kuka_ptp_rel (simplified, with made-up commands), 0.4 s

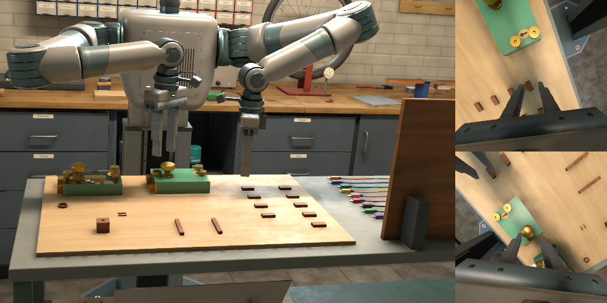R joints 87 25 -82 126 -89 97 56, 450 -56 1006, 1 0 -100, 70 -71 1, 49. L joints 114 36 -126 132 -89 62 -16, 452 175 949, 0 -1 -100, -96 26 0, 40. Torso joints 724. Base. Camera 2021 -291 1481, -93 24 -28, 23 97 7

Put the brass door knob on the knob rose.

R: PTP_REL {A1 0.30, A2 10.63, A3 2.34, A4 0.91, A5 1.85, A6 1.38, A7 -9.53}
R: GRIP(67.6)
L: PTP_REL {A1 -0.01, A2 0.11, A3 -0.04, A4 -0.01, A5 -0.02, A6 -0.02, A7 -0.12}
